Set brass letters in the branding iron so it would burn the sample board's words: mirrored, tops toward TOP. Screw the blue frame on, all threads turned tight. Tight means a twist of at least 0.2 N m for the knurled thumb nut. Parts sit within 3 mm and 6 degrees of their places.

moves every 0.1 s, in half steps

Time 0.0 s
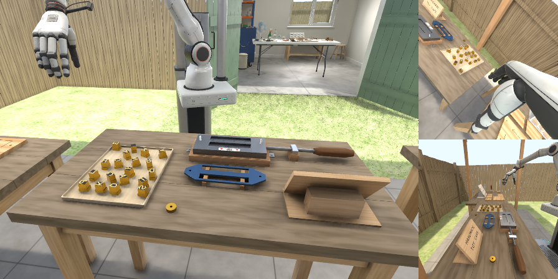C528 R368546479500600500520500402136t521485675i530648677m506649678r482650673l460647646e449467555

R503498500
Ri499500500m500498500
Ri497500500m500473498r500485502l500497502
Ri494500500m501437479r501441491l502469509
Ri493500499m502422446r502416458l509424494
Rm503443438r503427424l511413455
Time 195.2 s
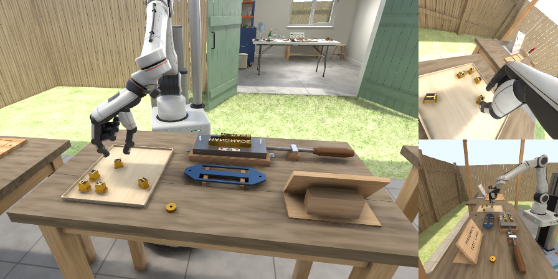C528 R426595409495600497406494467021t521537676i522596678m509562605r486557594l470556585e452491522

hold
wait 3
R500510503503496500500t500504500i499497500
R498520504503492500500
R497530505t500504500
R498530504500496500500t500503500i500496500
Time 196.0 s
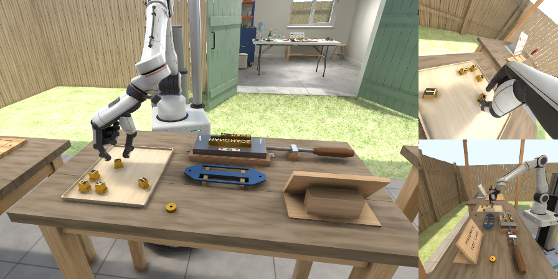C528 R426600410494600499407494463016t522541676i521594678m509562605r486557594l470556585e452492521

R500526503t500501500i500498500r500500499l500500499
R500518503t500505499i501494499m500500497r500501497l500500497
R500510503t500503500i500497500m500500501r499500500l500499500
Ri500497500m500500501r500500501l500500501
Rt500501501i500498501
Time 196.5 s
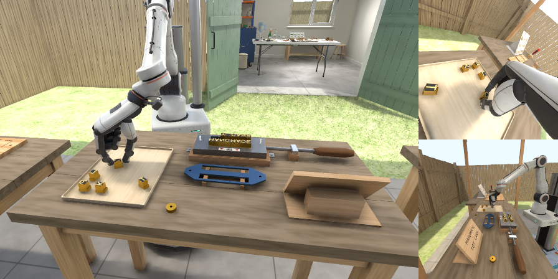C528 R426604410494600499408494462010t522544676i522590678m509561605r486557594l470555584e452492519

Rt500502500i500497500
Rt499503500i500496500
Rt499504500i500495500
Ri500495500
Rt500501499i500498499
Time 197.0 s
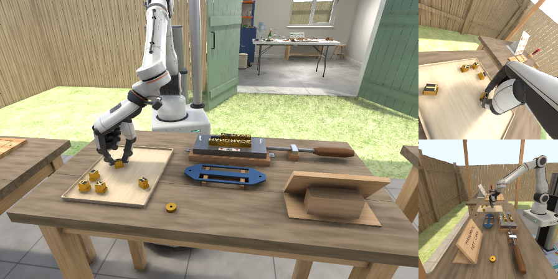C528 R426604410494600499408494462006t521547677i522586679m509562605r486557594l470556585e452492519

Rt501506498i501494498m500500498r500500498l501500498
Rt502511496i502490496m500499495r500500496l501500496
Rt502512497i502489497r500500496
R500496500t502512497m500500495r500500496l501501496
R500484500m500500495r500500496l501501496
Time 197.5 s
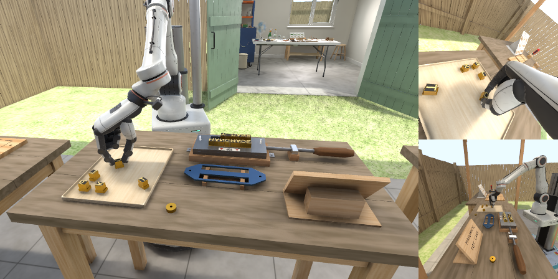C528 R426604410494600499408494462004t521548676i523585678m509561600r486557589l470556580e452492519

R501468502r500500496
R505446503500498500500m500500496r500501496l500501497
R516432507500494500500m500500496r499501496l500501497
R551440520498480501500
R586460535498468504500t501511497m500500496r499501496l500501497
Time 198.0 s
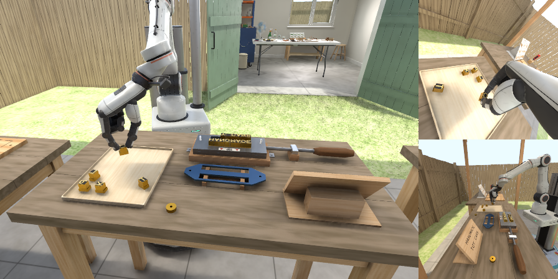C528 R434590412494600497412493453000t522552675i523581677m509562594r486557583l470558575e452490528

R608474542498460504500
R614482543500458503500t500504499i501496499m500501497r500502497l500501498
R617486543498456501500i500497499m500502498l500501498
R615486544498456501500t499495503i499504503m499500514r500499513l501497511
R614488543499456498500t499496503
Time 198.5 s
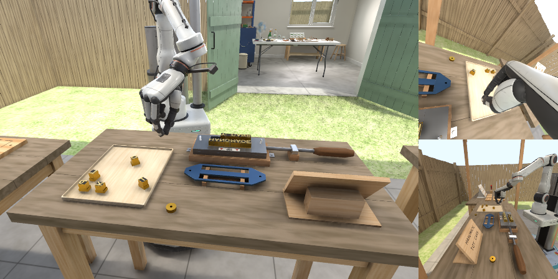C528 R465585424491599491437487423000t522555675i523578677m509561597r486557587l470556578e449489546

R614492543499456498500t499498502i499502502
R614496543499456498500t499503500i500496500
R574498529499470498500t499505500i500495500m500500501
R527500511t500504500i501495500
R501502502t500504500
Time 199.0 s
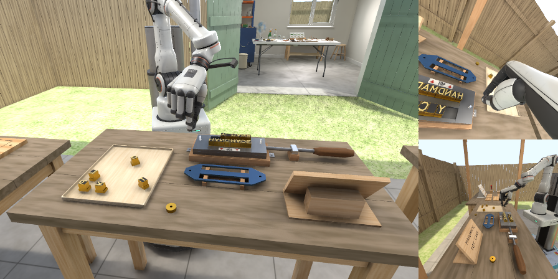C528 R484584431493599487459486410000t521557677i523576679m509562605r486557594l470556584e445489552

Rt501504499i501494499r500500499
Rm500500496r500500496l500501497
R497500500500502500500r500500497l500500497
R486500496500506500500t500497500i499503500m500500498l500500498
R471502490502510499500t500487500i498515501m500500502r500500502l501499502
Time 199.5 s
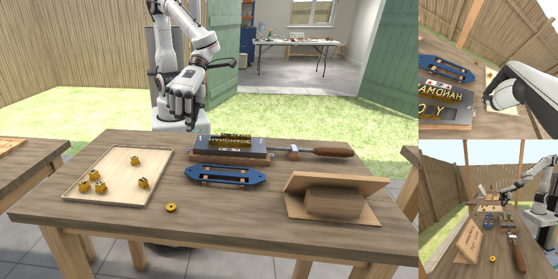C528 R482584430493599488456486411000t521555677i523575679m509562602r486557591l470556582e445489552

R446504480502522499500t500480500i499515499m500500504r500500503l500500503
R424506472503532497500i498519500
R405508465503540497500i499512499l500500501
R394508461503544497500
R391510461503546497500
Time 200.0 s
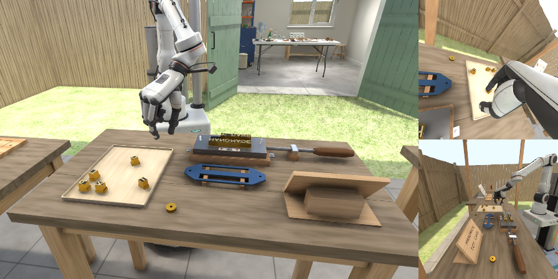C528 R459586421494600494429492430021t521536677i522596678m509562606r486557593l469555585e450489545

R394512461503544497500
R405514465502540499500
R419518472500534500500
R445526481498524501500
R468532490500514503500
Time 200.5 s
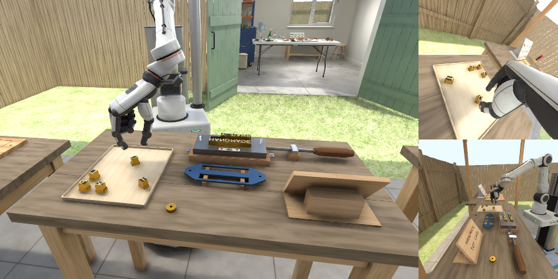C528 R439592414496600497411495454022t521536677i522596678m509562606r486557594l470555585e453490531

R486528496500506503500
R497520500
hold
hold
hold
Ri500501500
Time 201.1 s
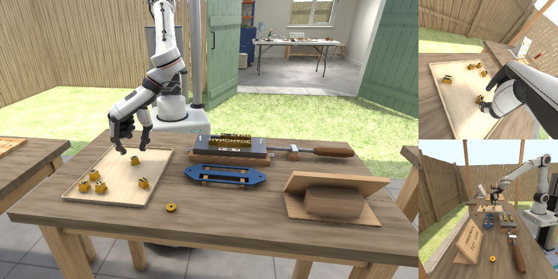C528 R438595413495600497411494456022t521536677i522597678m509562606r486557594l470555585e453490528

hold
hold
R498500501
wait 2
R498500501500498500500t500502500
R498506501500492500500t500506500i500496500
R500514503500486500500i499496500
R501522502500486500500i499496500
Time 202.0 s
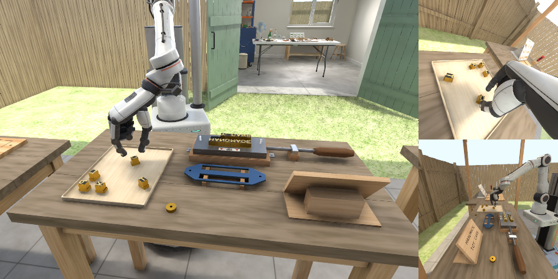C528 R438597413495600498413494450016t521541677i522594678m509562606r486557594l470555585e453490528

R500530503499490498500t500502499i500498499
R498528501t500507498i501494498m499500498r500500498l501500498
R498522501500498500500t500503500i501496500m499500500r500500501l501500500
R500512500t500502501i500499501r500500501
Rt500501501i500500501l500500501
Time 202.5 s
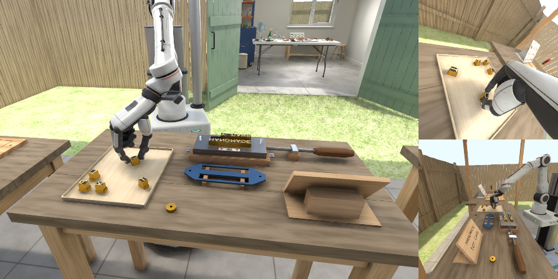C528 R438604413495600497416495446009t521545676i523590678m508561605r486557594l470555584e453490527

R500498503t500504500i501497500
Rt500505500i501495500
Rt500505500
Rt500501500i499500500
Rt501505498i500495498m500500498r500500498l500500499
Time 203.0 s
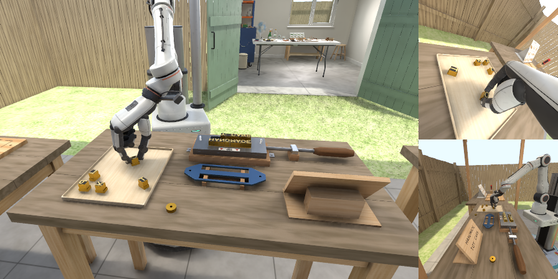C528 R438604414495600497416495446005t521548677i523588679m508561605r486557594l470555585e453490527

Rt501510497i501490497m500500495r500500496l501500496
Rt501512496i501488496r500500496l501501496
R498496501m501500495r500500496l501501496
R498484501t501512497i500489497m501500496r500500496l501501496
R501468502m501500496r500500496
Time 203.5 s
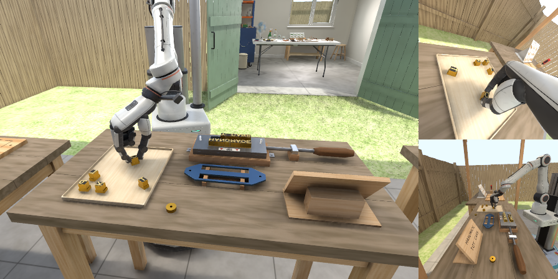C528 R438603414495600497416495446004t521549676i523586678m509562599r486557588l470556579e453490528

R505446503498498501500t501512496i501489497m500500496r500501496l500501497
R518428506498492501500m500500496r500501496l500501497
R554436520498480501500m500500496r500501496l500501497
R588456533500470503500m500500496r500501496l500501497
R608470542498462504500t501512497m500500496l500501497
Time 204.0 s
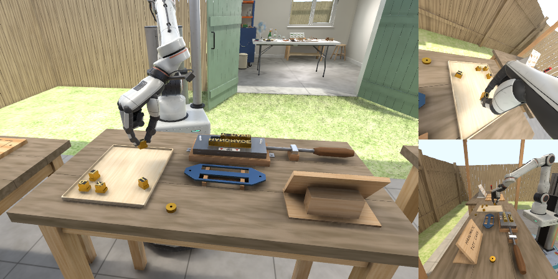C528 R449588417494600495424492436004t521550676i522587678m509562593r486558582l470558574e451489540

R615478544497458503500m500501497r499502498l500501498
R617484546497456503500
R617486546497456503500m500502498r499502499l500501499
R618492545497456500500
R618496545499456498500
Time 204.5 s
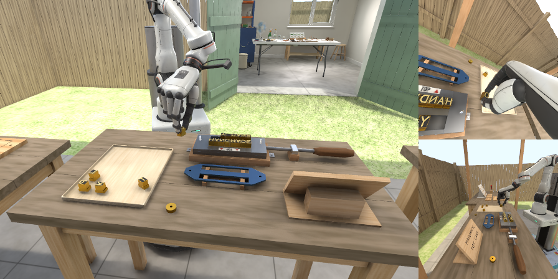C528 R480584429492599488455486412005t521550676i522587678m509564589r486560580l469560572e445489552

R608500542499458498500
R600502539496462498500
R581508531497470497500
R562512524500476497500
R534516513500486497500
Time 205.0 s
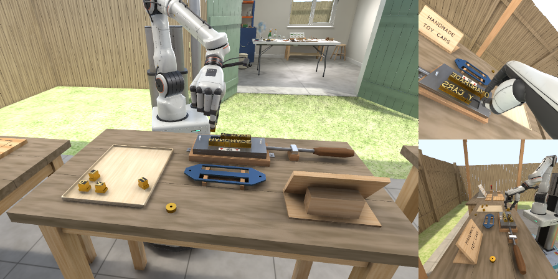C528 R505585438495598483484483403005t521550676i522587678m509564589r486560580l469560572e442489553

R512518505500494497500
R501514502
hold
hold
hold
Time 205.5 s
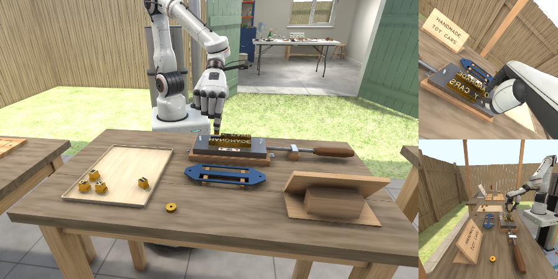C528 R507588439497599483487483402005t521550676i522587678m509564589r486560580l469560572e442489552

hold
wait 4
R497498500t500512496i502488496r500501499
hold
hold
hold
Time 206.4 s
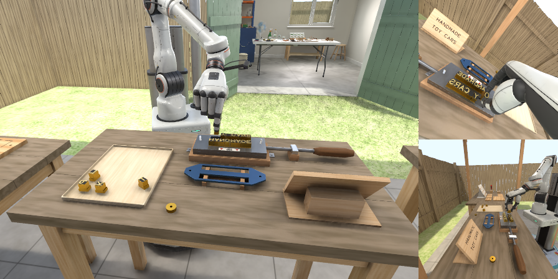C528 R506588439497599483487483402005t520549676i522586678m509564589r486561579l469560572e442489552

R501518502501496502500
R503532503501492502500
R501528502
R498510501
R498502504500498500500
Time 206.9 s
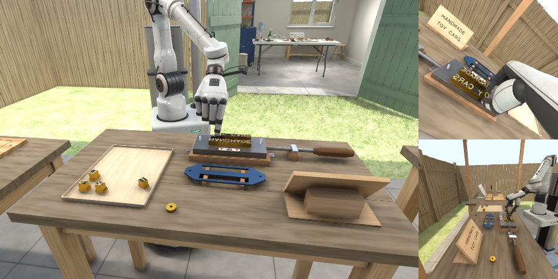C528 R507593439497599484491484402005t520550676i522586678m509564589r486561579l469560572e444489551

R500500506502498499500
R500502503506500498500
R500504497512500498500
R499506493514500498500
R500506494513500497500
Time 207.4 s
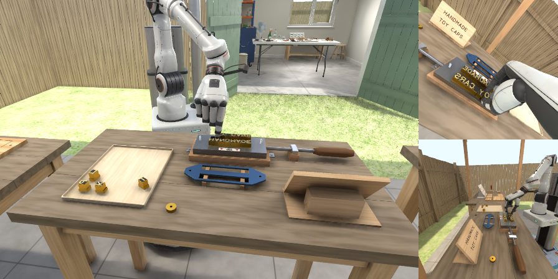C528 R507594439498600492491492401005t520549676i522586677m509564589r486561579l469560572e445489550

hold
R499504498503500500500
R497504500
hold
R497502500
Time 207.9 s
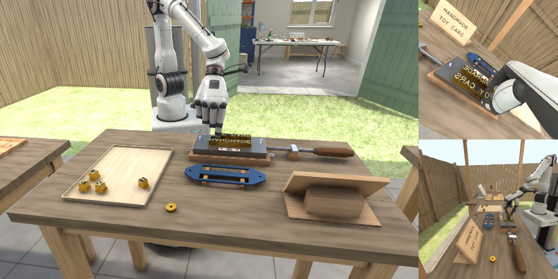C528 R507595439498600494491494401005t520549676i522586677m509564589r486561579l469560572e446489549

R498490501
R498480501
R496474501493500501500
R493476501488500502500
R493482501486500502500
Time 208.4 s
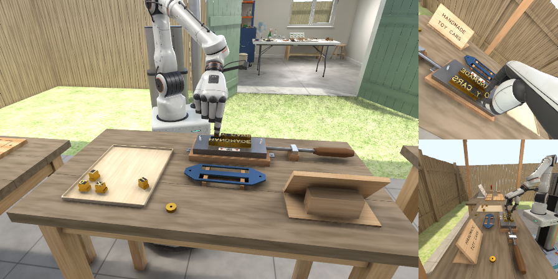C528 R507590439498599489491489401005t520549676i522586677m509564589r486561579l469560572e444489551

R493486498487500500500
R494492500493500501500
hold
hold
hold
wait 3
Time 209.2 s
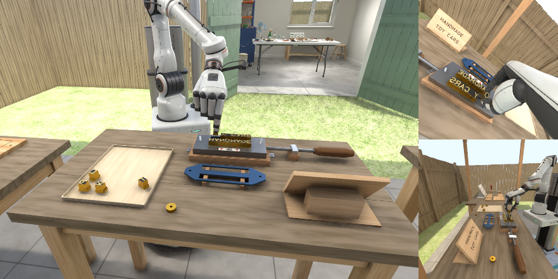C528 R506588438497599484491484402005t520549676i522586677m509564589r486561579l469560572e442489553

R501518502500502500500
R504534502500504500500
R501528502
R498512501
R498502504
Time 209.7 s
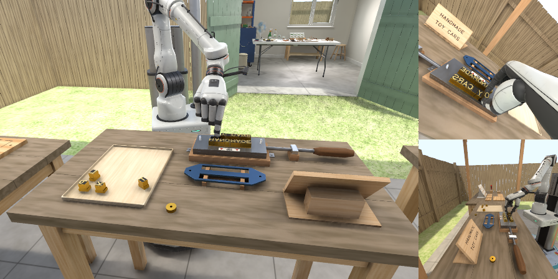C528 R507594438497599484489484402005t520549676i522586677m509564589r486561579l469560572e444489550

R500502506
R498504501504502499500
R499506498512502498500
R500510494516500497500
R500512494514500498500
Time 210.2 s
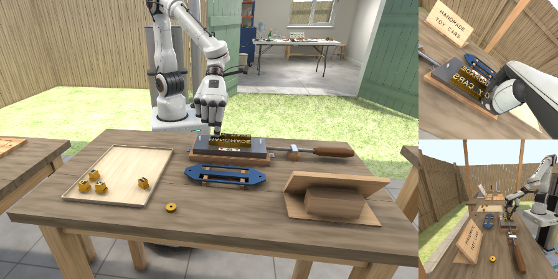C528 R507594439498600490488490401005t519549676i522586677m509564589r486561579l469560572e446489549

R500508494t503513497i501490498
R499508498504500499500
hold
hold
R500498500
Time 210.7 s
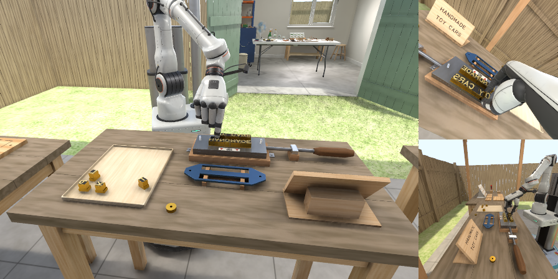C528 R507594438499600494488494401006t519548677i522585678m509564589r486561579l469560572e447489548

R498488501500500500500
R497480500494500502500
R496472501488500502500
R495474504486498502500
R494482505488500502500t503512497i502488496
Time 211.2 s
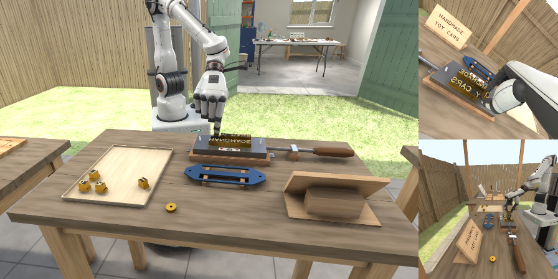C528 R506589438497599487489487402005t520550676i522587678m509564589r486561579l469560572e443489552

R497490503493500501500
hold
hold
hold
hold
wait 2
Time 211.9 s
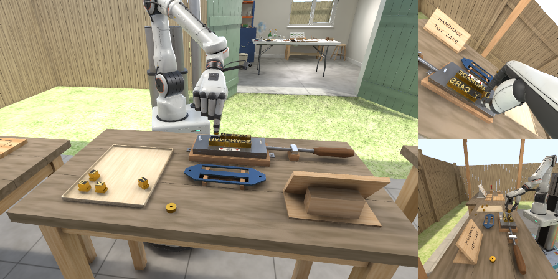C528 R506588438497599484489483402005t521549677i522587678m509564589r486561579l469560572e442489552

R503516503501490502500
R507530505501480502500
R504526505501484502500
R500510503
R498502504
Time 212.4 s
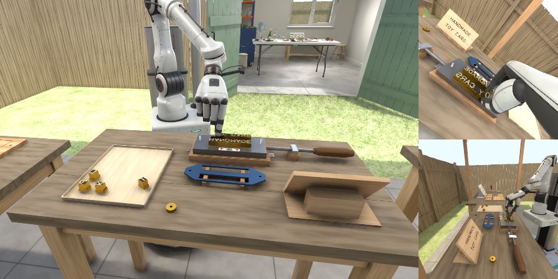C528 R507593439497599484499484401005t521549677i522587678m509564589r486561579l469560572e443489552

R500502506
R500502503506500498500
R500504497512500498500
R499504493514500498500
R499506493512500498500
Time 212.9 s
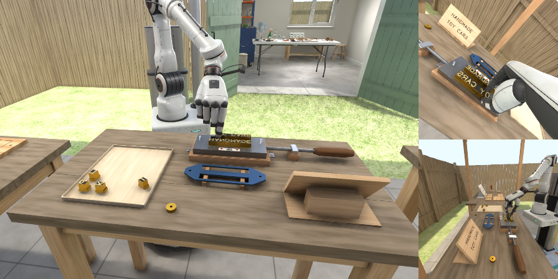C528 R508594439498600492499492400005t521549677i522587678m509564589r486561579l469560572e445489551

R499504496507500499500
R499502498
Rt500512496
hold
hold
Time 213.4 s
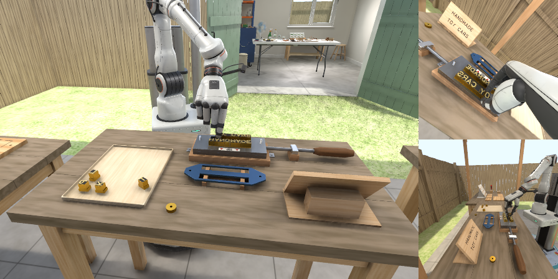C528 R508595439498600495498495400005t522549677i522586678m509564589r486561579l469560572e446489550

R500492500
R498482501499500498500
R496472501494500500500
R494470502488500502500
R495476504486500502500
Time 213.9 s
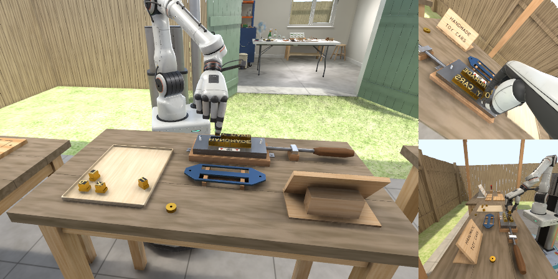C528 R507589439498599489498489401005t520549676i522586678m509564589r486561579l469560572e443489553

R495484504488500502500
R497490503493500501500
hold
hold
hold
R499498498
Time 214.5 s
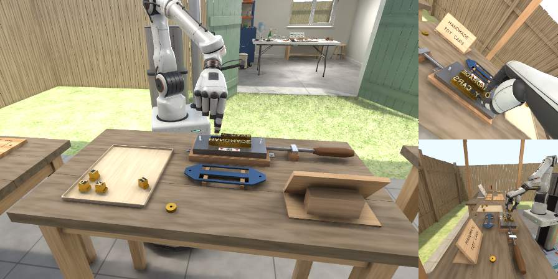C528 R507588439498599484498484401005t520549676i522586678m509564589r486561579l469560572e441490555

hold
hold
hold
R500518500
R502536499498502501500
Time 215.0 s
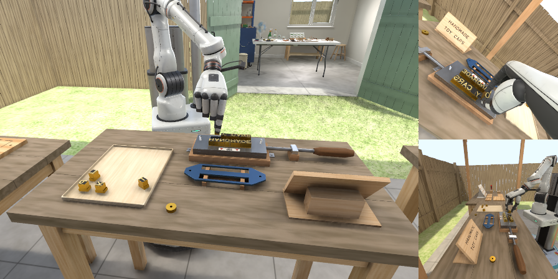C528 R507591439497599484498484401005t520549676i522586678m509564589r486561579l469560572e442490554

R502532499
R500512500
R498502504499500498500
R500500506
R500502503506500498500
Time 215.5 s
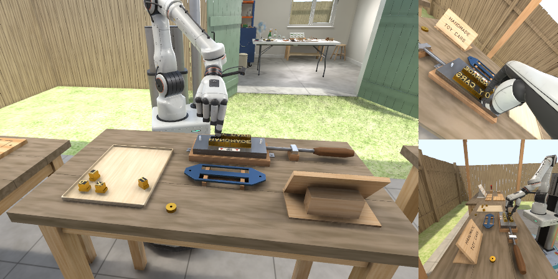C528 R507594439497599483498483401005t520549676i522586678m509564589r486561579l469560572e443489552

R500504497512500498500
R499506493514500498500
R499504493514500498500
R499504496
hold
